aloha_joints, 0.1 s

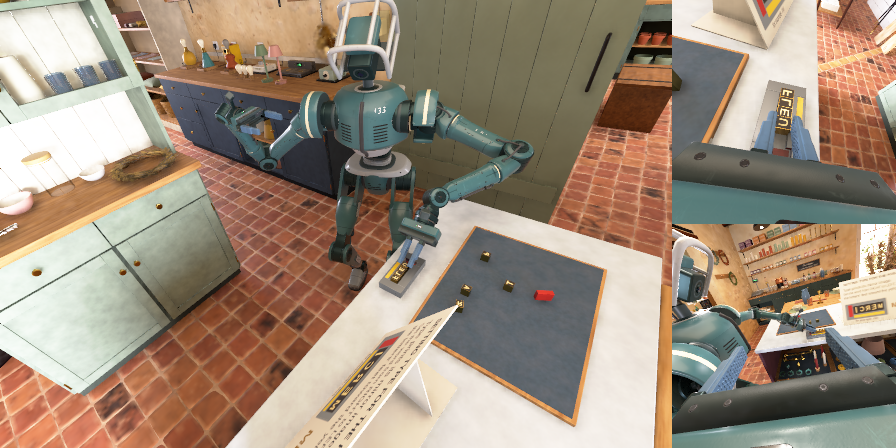R joints 7 49 49 122 -39 89 -25, 277 -296 1145, 22 97 -7, 97 -23 -4, 110. L joints 60 65 -77 116 -148 40 51, 540 222 849, 76 -28 -59, -36 -93 -1, 21. Torso joints 313. Base. Camera 1162 285 1516, -71 -30 -64, -31 94 -11
[1.045, 1.129, -1.347, 2.029, -2.581, 0.700, 0.896, 0.19, 0.117, 0.850, 0.853, 2.125, -0.682, 1.557, -0.431, 1.00, 0.313, 0.000, 0.000, 0.000]

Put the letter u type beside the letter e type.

[1.034, 1.122, -1.346, 2.020, -2.594, 0.694, 0.902, 0.11, 0.117, 0.850, 0.852, 2.124, -0.683, 1.557, -0.431, 1.00, 0.313, 0.000, 0.000, 0.000]
